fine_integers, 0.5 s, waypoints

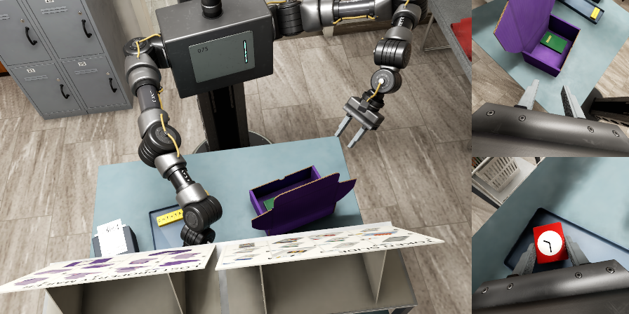R 771 -326 21, 37 -45 -81, -77 -64 1, 55. L 520 278 181, 23 -60 -77, -93 -37 1, 45. Base. Camera 1204 -175 1279, -55 9 -83, 27 96 -8
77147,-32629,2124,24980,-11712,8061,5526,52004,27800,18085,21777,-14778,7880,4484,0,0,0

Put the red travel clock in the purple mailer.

70489,-30723,5630,25523,-10884,8297,5028,51994,27793,18088,21777,-14778,7881,4483,-4,0,-4
